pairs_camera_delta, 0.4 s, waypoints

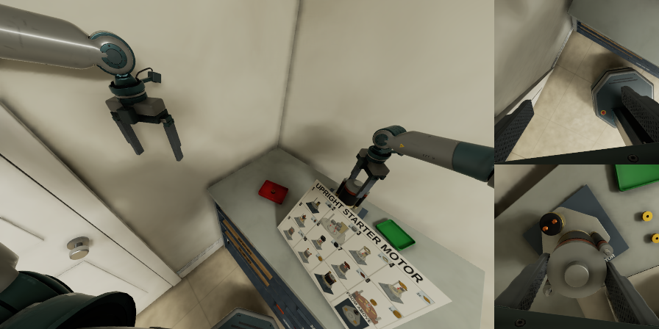R 477 99 726, 0 74 68, -8 68 -73, 78. L -274 -36 510, 0 74 68, 98 14 -16, 128. Base. Camera 1609, 0 -73 -68

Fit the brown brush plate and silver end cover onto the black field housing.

R: position x=+0 y=+5 z=+4 grip=-10 | L: rotation rx=+0.1 ry=+0.0 rz=+0.0 | base forward=+0 left=+0 turn_left=+0.0
